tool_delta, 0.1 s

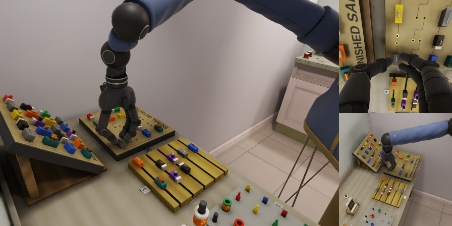R -134 418 600, 0 100 0, 75 1 66, 15, tips 0 -19 175, 15 19 177, -15 19 177. Base. Camera 1261, 3 47 88, 100 -7 0

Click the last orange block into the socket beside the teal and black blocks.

R493501484500500500503t500498501i500501501m500501501 B500500500
